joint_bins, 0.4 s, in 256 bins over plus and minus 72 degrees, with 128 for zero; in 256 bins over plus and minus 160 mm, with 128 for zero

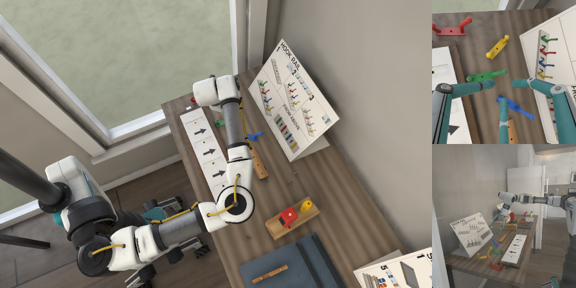R joints 99 17 -81 83 -104 80 -62, 648 110 168, 37 19 -91, 62 -78 9, 33, tips 0 -23 200, 20 11 200, -20 11 200. Torso joints 279. Base. Camera 350 -448 1176, 15 40 -90, 85 -51 -9

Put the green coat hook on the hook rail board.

125 119 123 113 130 124 73 49 128 128 128 128 128 128 128 128 128 128 128 128 128
